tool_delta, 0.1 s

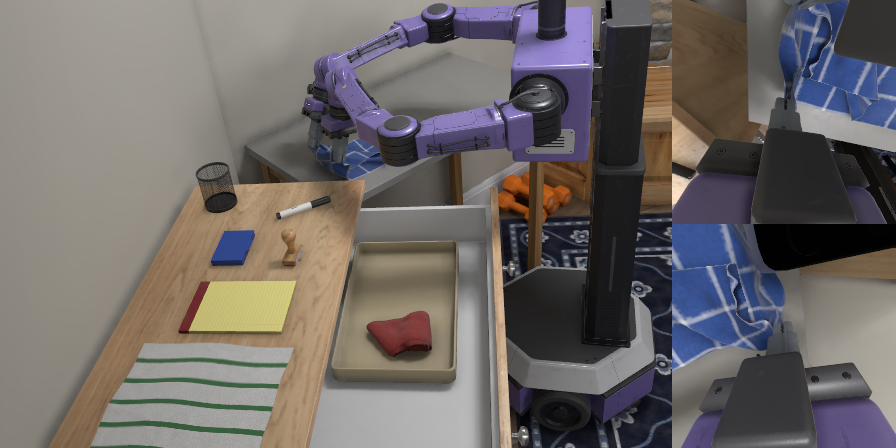R -195 949 1764, -36 90 -26, -73 -44 -52, 3. L -123 948 1668, -17 99 -2, 82 15 56, 2. Base. Camera 1093, -8 57 82, 99 14 0

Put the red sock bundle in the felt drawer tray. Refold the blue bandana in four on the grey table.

R504507525487500500503 L498481527503502501499 B500500500
